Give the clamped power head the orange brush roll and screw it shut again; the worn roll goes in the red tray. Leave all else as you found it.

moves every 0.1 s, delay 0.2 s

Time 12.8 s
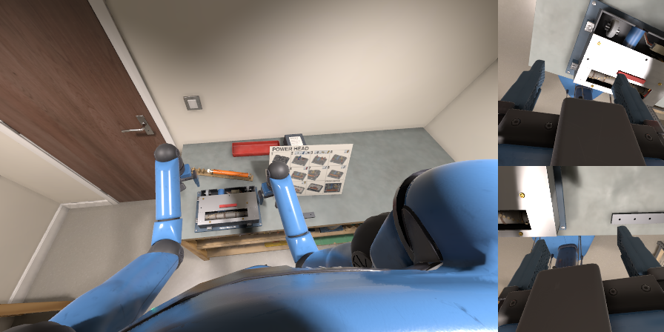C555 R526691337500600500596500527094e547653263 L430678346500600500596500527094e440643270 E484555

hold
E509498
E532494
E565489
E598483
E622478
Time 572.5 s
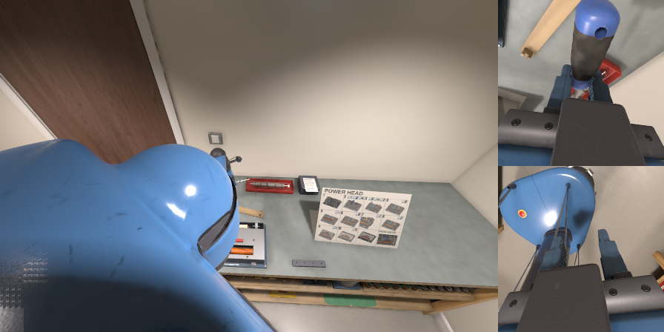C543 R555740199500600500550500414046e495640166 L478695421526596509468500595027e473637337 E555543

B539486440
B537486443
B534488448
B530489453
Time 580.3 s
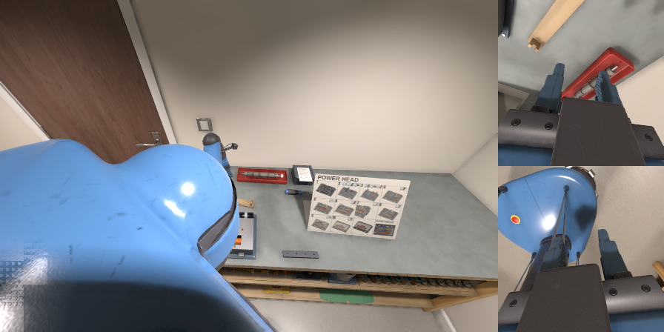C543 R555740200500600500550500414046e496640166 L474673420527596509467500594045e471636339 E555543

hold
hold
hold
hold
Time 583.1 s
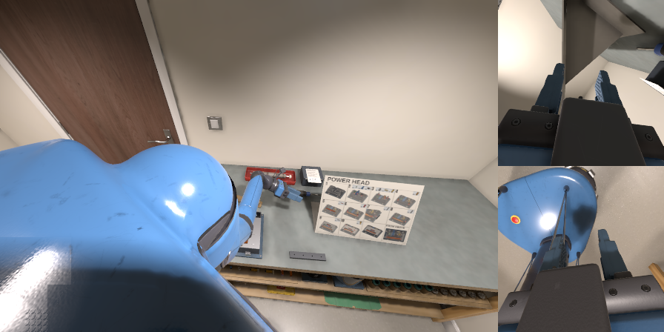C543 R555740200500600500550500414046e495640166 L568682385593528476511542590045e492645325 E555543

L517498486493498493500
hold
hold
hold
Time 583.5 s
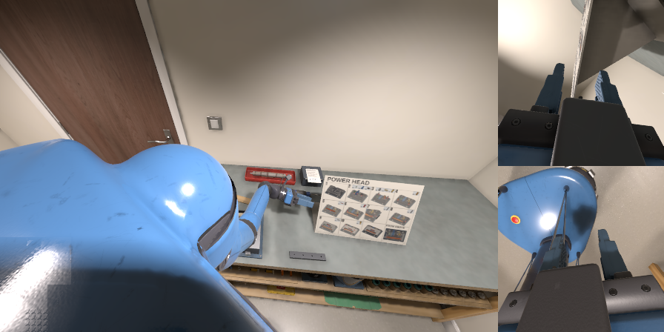C543 R555740200500600500550500414046e495640166 L576681379596516476513550586045e494646322 E555543

hold
hold
L515502496500500499500
L529505493
L529505493
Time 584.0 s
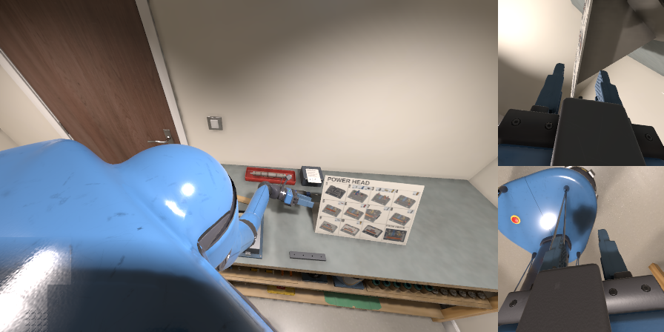C543 R555740200500600500550500414046e495640166 L577681379596515476513550586045e496646322 E555543

L523503495
L519503495
L516502496
L509501497
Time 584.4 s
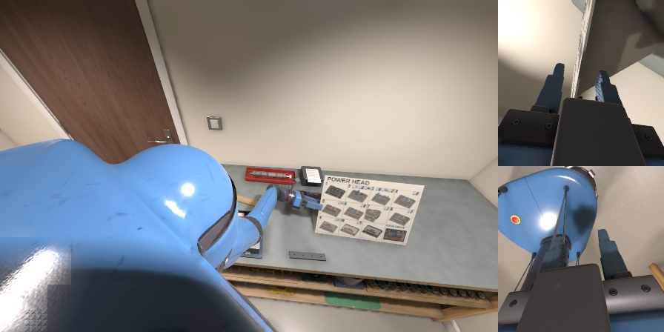C543 R555740200500600500550500414046e495640166 L589683376596515476514550586045e501643324 E555543

hold
L500500500
L500499500500500500460
L500499500500500500460
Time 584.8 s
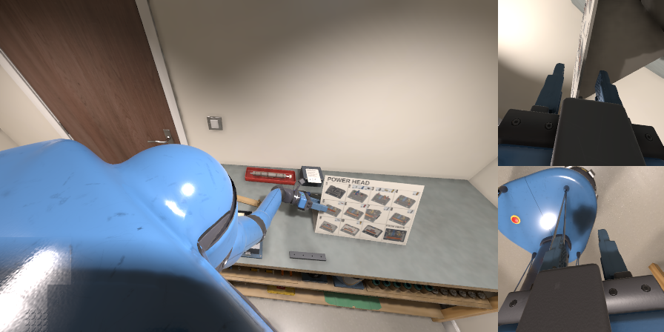C543 R555740200500600500550500414046e495640166 L592684375596515476514550586045e502643324 E555543

L500500499500500500460
hold
L500500500500500500465
hold
hold
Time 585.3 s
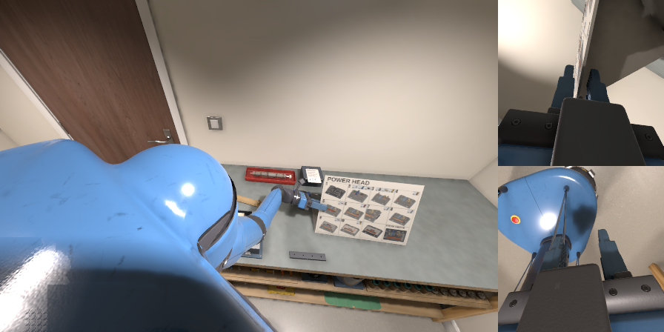C543 R555740200500600500550500414046e495640166 L592684375596514476514550586007e502643324 E555543

hold
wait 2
L492500501
L483500503
L474500505
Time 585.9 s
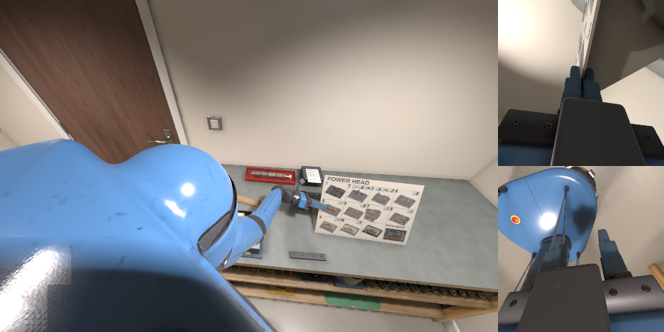C543 R555740200500600500550500414046e495640166 L591684375596515476514550586007e501643324 E555543

L467500506
L464500506
L463500506
L463500506
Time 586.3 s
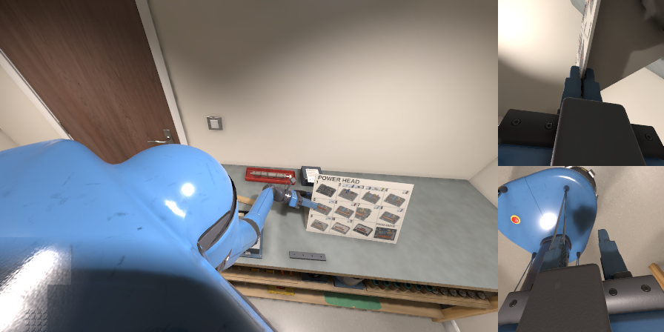C543 R555740200500600500550500414046e495640166 L578684377596515476514550586007e495646322 E555543

L463500506
L463501506
L463501506
L464501506
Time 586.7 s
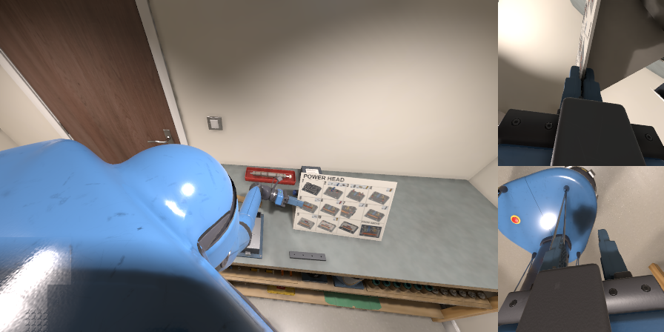C543 R555740200500600500550500414046e495640166 L561684380596515476514550586007e488647321 E555543

L466501506
L473501505
L480501504
L489501502
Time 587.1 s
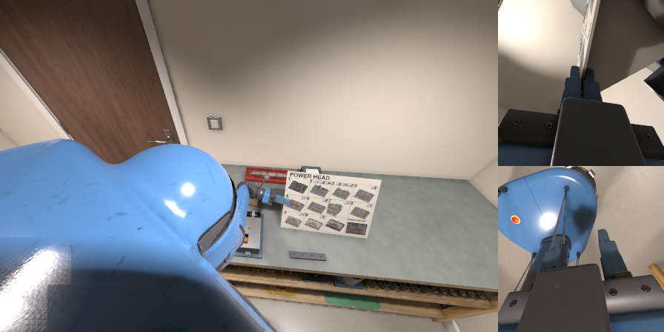C543 R555740200500600500550500414046e495640166 L547684382596515476514550586007e484647322 E555543

hold
hold
L500501500500500500538
hold
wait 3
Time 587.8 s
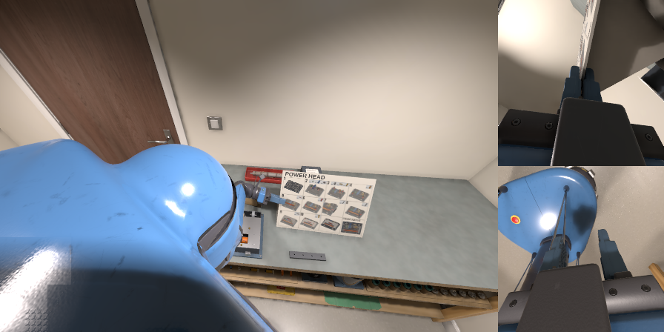C543 R555740200500600500550500414046e495640166 L545684383596515476514550586007e482647322 E555543

hold
hold
hold
L498499501
